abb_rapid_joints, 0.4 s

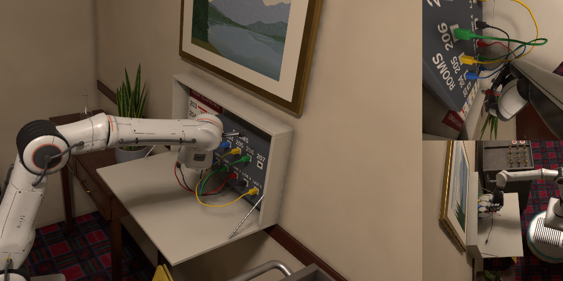R joints -14 15 85 28 80 77, 639 372 196, 17 99 -5, -6 -4 -100, 1, tips 24 49 155, 26 78 157, 9 64 89, -14 61 80, -31 59 72. Torso joints 433. Base. Camera 298 -845 821, 27 86 -44, 96 -26 7
MoveAbsJ [-13.7,14.7,85.2,28.2,80.1,76.9], vmax, fine, tool0;
g_MoveTo 0.6;
Set_thumb [23.6,49.2,154.5];
Set_index [25.9,78.4,157.3];
Set_middle [9.4,63.7,88.5];
Set_ring [-14.5,60.8,79.5];
Set_little [-31.1,59.5,72.2];
Set_torso [432.6];
Set_base [0.0,0.0,0.0];

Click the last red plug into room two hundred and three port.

MoveAbsJ [-14.7,18.0,82.9,30.9,74.9,81.9], vmax, fine, tool0;
g_MoveTo 0.0;
Set_thumb [27.2,69.2,145.2];
Set_index [30.3,58.2,145.0];
Set_middle [9.4,62.9,89.0];
Set_ring [-14.8,61.3,79.2];
Set_little [-30.2,58.8,73.0];
Set_base [0.1,0.0,0.0];
